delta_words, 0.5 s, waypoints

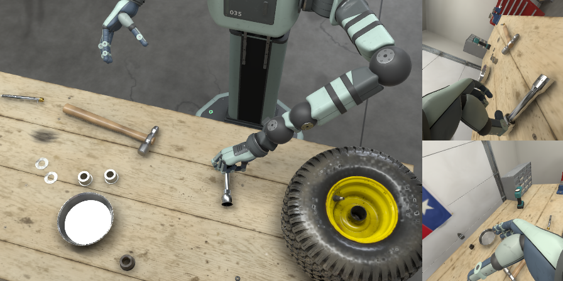R -216 882 726, 32 41 -86, -93 31 -20, 81, tips 13 -10 103, 18 89 104, 3 90 105, -11 90 102. L 22 1197 564, -18 95 -27, 98 21 6, 19, tips 14 -17 90, 14 -61 91, 5 -37 62, -9 -34 56. Camera 1271, -2 88 48, 100 2 0

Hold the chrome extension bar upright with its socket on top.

R right 1 tipaway 0 L left 2 down 36 away 2 tipnear 3 cw 4 tipright 4 open 1t500500500i500500500m500500499r500500501
